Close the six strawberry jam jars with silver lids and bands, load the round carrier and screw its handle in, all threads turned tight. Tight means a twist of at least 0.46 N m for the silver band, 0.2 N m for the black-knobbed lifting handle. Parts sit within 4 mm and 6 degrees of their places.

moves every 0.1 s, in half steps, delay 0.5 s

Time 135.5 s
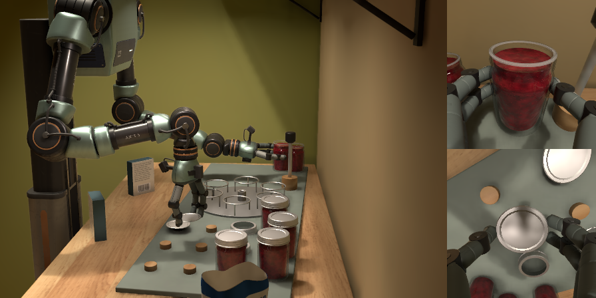C513 R482621601503600500544499590059t500461646i512538647m488538646e404576600 L547618738598512488487500401061t500539645i512461646m488460646e416580749

R587454546495446496500 L468492412500556500500
R587452549495446496500 L482492405500554500500
R583452551495446496500 L497490400500552500500
R579450552496444499500 L508488396500548500500
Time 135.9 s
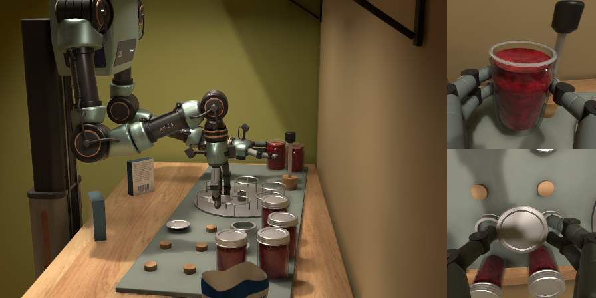C513 R501612610506600499508500600059t500461646i512538647m488538646e424579615 L540616730594512468468500405061t500539645i512461646m488460646e411580753

R576450555494442500500 L519486395500542500500
R573452560496442502500 L526484399500536500500
R571454564497440503500 L532482398498532499500
R569458567498438506500 L534482400498528499500
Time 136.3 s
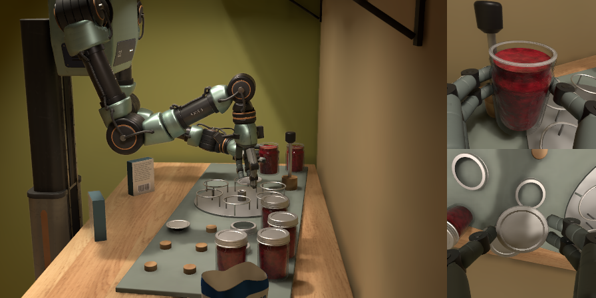C513 R520602621509600499468504595059t500461646i512538647m488538646e444573628 L534615709575512435434500425061t500539645i512461646m488460646e418580751

R559468564496440507500 L537482402500522500500
R550476559499442507500 L538480401503518500500
R537486545500448506500 L534480408501514498500
R524496531500456503500 L531482418500510500500
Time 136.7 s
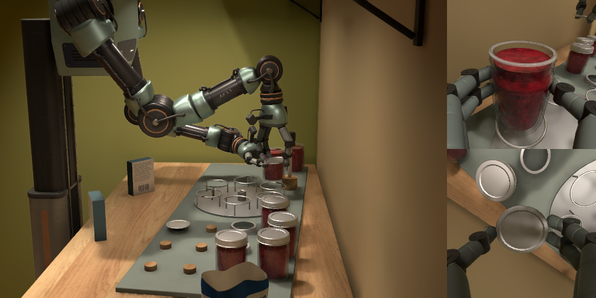C513 R538592633508600499431506572059t500461646i512538647m488538646e461561638 L539613687552512416415500447061t500539645i512461646m488460646e435579740

R511504518500466503500 L523484433500508500500
R502506507500478500500 L516486448
R497502503501490498500 L510492469503502500500
R496498502501496498500 L504492483
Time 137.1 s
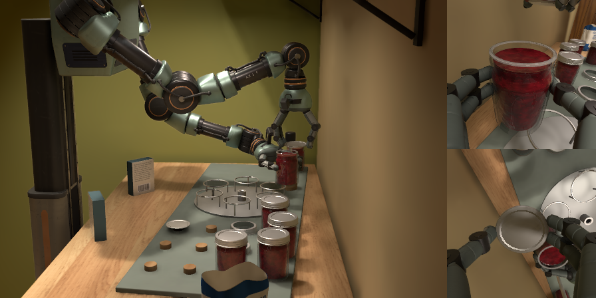C513 R550586646502600500408502539059t500461646i512538647m488538646e471550641 L546611668539512409408500460061t500539645i512461646m488460646e449574732

L500494494
hold
L497496500
hold
